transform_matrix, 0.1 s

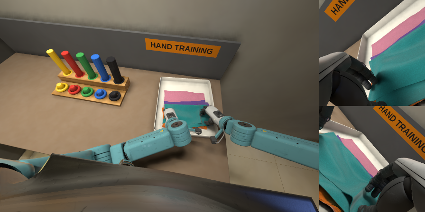R 440 -178 842, 24 11 -97, 89 38 26, 27, tips 15 26 124, 21 68 126, 4 68 126. L 396 1 837, 12 5 -99, -91 -38 -14, 36, tips 15 -21 124, 21 -73 126, 4 -72 125. Base. Head 9 57. Camera 117 10 1412, 53 8 -84, 15 -99 0
right matrix: -0.395 0.888 0.236 0.440 0.919 0.380 0.106 -0.178 0.004 0.258 -0.966 0.842; gripper: 0.027; thumb: 0.015 0.026 0.124; index: 0.021 0.068 0.126; middle: 0.004 0.068 0.126
left matrix: 0.389 -0.913 0.125 0.396 -0.921 -0.385 0.055 0.001 -0.002 -0.136 -0.991 0.837; gripper: 0.036; thumb: 0.015 -0.021 0.124; index: 0.021 -0.073 0.126; middle: 0.004 -0.072 0.125
base: 0.000 0.000 0.000
head: 0.149 1.001

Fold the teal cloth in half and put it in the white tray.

right matrix: -0.394 0.888 0.236 0.440 0.919 0.380 0.105 -0.178 0.004 0.258 -0.966 0.837; index: 0.021 0.067 0.126
left matrix: 0.387 -0.914 0.123 0.396 -0.922 -0.384 0.053 0.001 -0.001 -0.134 -0.991 0.831; thumb: 0.016 -0.021 0.124
head: 0.147 1.001
